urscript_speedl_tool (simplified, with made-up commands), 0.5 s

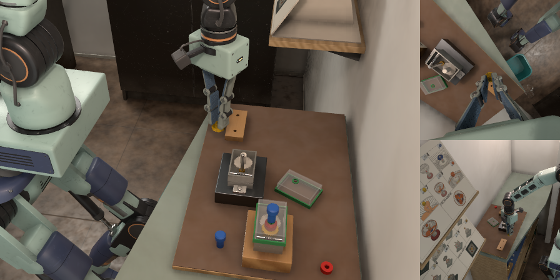R 17 577 721, 1 100 0, -77 0 63, 13. Camera 669, 0 66 75, 100 0 0

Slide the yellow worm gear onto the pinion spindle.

speedl(in_tool([0.076, -0.115, -0.096, 0.00, 0.01, -0.72]), a=5)
rq_move(242)
